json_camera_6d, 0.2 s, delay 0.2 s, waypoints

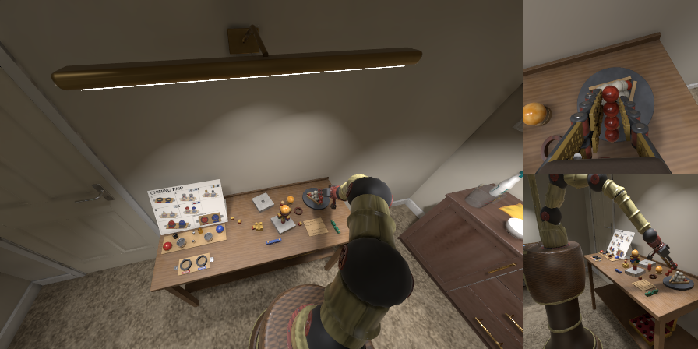R 405 120 1171, -7 9 99, 100 4 6, 24. Camera 1057, 0 -70 -71
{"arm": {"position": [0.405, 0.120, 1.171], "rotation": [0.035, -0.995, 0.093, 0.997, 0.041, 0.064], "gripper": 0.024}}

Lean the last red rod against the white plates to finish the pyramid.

{"arm": {"position": [0.407, 0.117, 1.205], "rotation": [-0.156, -0.987, -0.049, 0.975, -0.161, 0.152], "gripper": 0.014}}
